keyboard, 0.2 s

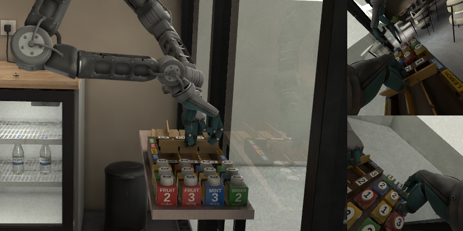R 94 417 1542, 0 100 0, 96 0 26, 42, tips 15 18 124, 24 75 125, 6 76 125, -10 40 66. L 71 491 1773, 2 100 -7, -16 7 99, 1, tips 15 -37 124, 24 -52 126, 6 -54 125, -10 -43 56. Base. Camera 582, 1 22 97, 100 -4 0

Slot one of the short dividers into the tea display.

L> f7 x1 middle 0 -1 1
